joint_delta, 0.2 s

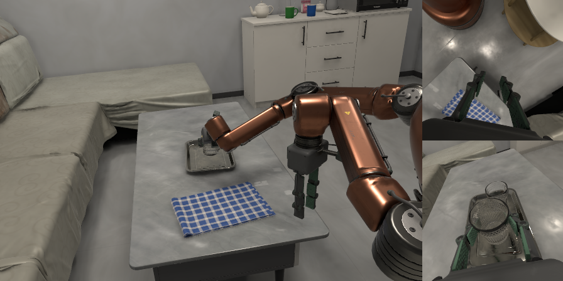R joints 72 77 -61 73 38 -87 -67, 763 -763 96, 1 -79 -61, -100 -1 0, 71. L joints 111 33 -57 111 93 -106 47, 612 -77 215, 0 0 -100, 82 57 0, 42. Torso joints 15. Camera 939 637 786, -12 -89 -43, -98 16 -7

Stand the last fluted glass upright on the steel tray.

R468482473494431553529487 L500500500501500500500500
